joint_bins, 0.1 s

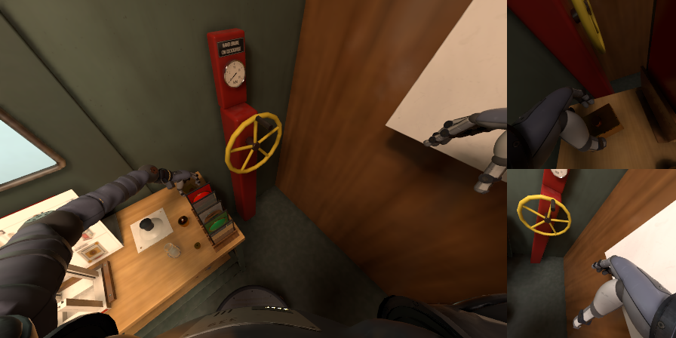R joints -20 77 70 132 93 -104 31, 331 -400 532, 0 0 -100, 100 0 0, 96, tips 15 -12 123, 21 106 124, 4 106 125, -13 107 122, -28 104 102. L joints 51 41 -75 53 108 -38 -46, 609 285 70, -8 -11 -99, -79 62 0, 72, tips 15 -4 124, 24 -90 126, 6 -91 125, -10 -40 66, -21 -39 60. Torso joints 882. Base. Camera 128 -4 770, 65 -3 -76, -5 -100 0

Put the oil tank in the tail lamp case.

128 128 128 128 128 128 128 255 128 128 128 128 128 128 128 128 128 128 128 128 128 128 128 127 126 129 124 129 128 125 190 128 128 128 128 128 128 128 128 128 128 128 128 128 128 128 128 128 128 128
